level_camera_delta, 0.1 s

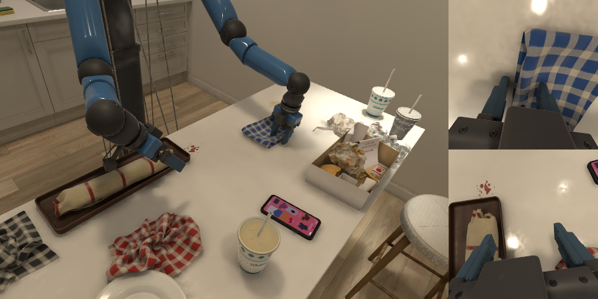R -107 518 593, 47 78 41, 73 -9 -68, 94. L 265 625 878, -6 100 6, -68 -8 73, 46. Base. Camera 1560, 6 63 78, 100 -9 0

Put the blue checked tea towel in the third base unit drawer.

R500500500 L500506500500500500501 B500500500
